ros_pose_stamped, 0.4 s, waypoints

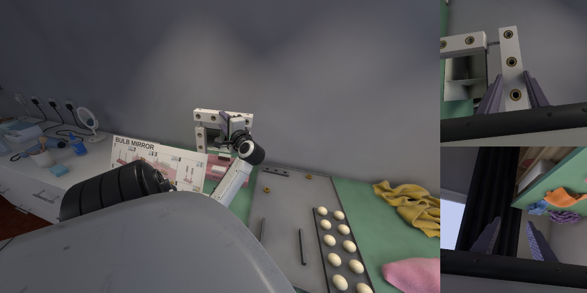R 527 -310 234, 78 -38 -50, 44 90 0, 56. L 372 626 310, 11 99 0, 0 0 100, 44. Base. Head 65 33. Camera 108 81 567, 35 76 -55, 91 -42 0
right_pose: {position: {x: 0.5273, y: -0.3097, z: 0.2340}, orientation: {x: 0.193, y: 0.845, z: -0.114, w: 0.486}}
right_gripper: {position: 0.0557}
left_pose: {position: {x: 0.3720, y: 0.6265, z: 0.3101}, orientation: {x: 0.039, y: 0.706, z: 0.706, w: 0.041}}
left_gripper: {position: 0.0436}
base: {forward: 0.0000, left: 0.0000, turn_left: 0.000}
head: {pan: 1.135, tilt: 0.577}

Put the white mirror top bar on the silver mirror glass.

right_pose: {position: {x: 0.5271, y: -0.3098, z: 0.2340}, orientation: {x: 0.193, y: 0.845, z: -0.114, w: 0.486}}
left_pose: {position: {x: 0.3713, y: 0.6246, z: 0.3022}, orientation: {x: 0.040, y: 0.705, z: 0.707, w: 0.039}}
left_gripper: {position: 0.0336}
head: {pan: 1.133, tilt: 0.577}
